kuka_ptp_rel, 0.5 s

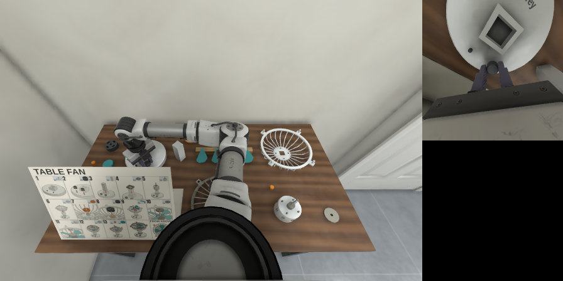R joints 18 73 -94 104 -107 90 37, 630 285 55, 0 -1 -100, 77 -64 0, 25. Torso joints 674. Base. Head 0 52. Camera 246 0 699, 62 0 -78, 0 -100 0

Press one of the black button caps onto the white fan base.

PTP_REL {A1 0.03, A2 -0.59, A3 -0.86, A4 -0.44, A5 -0.78, A6 -0.78, A7 -0.20}
GRIP(0.1)
